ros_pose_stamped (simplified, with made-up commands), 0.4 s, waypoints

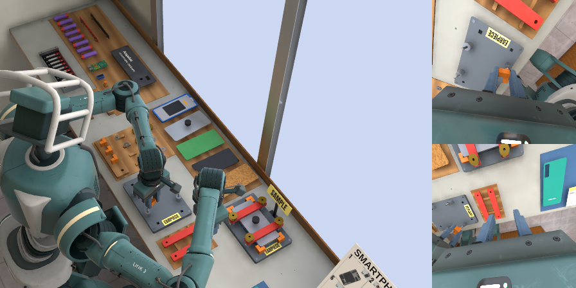R 353 -311 181, 1 -1 -100, -2 -100 1, 40. L 287 -97 77, 0 2 -100, -96 -27 -1, 23. Base. Camera -154 -991 1545, 39 51 -77, 84 -55 5
right_pose: {position: {x: 0.3530, y: -0.3114, z: 0.1809}, orientation: {x: 1.000, y: -0.008, z: 0.003, w: 0.005}}
right_gripper: {position: 0.0404}
left_pose: {position: {x: 0.2866, y: -0.0974, z: 0.0774}, orientation: {x: -0.797, y: 0.604, z: 0.006, w: 0.008}}
left_gripper: {position: 0.0232}
base: {forward: 0.0000, left: 0.0000, turn_left: 0.000}

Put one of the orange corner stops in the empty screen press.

right_pose: {position: {x: 0.3527, y: -0.3107, z: 0.1813}, orientation: {x: 1.000, y: -0.008, z: 0.003, w: 0.004}}
left_pose: {position: {x: 0.2869, y: -0.1335, z: 0.0334}, orientation: {x: -0.703, y: 0.711, z: 0.003, w: 0.003}}
left_gripper: {position: 0.0203}
base: {forward: 0.0004, left: 0.0005, turn_left: 0.000}
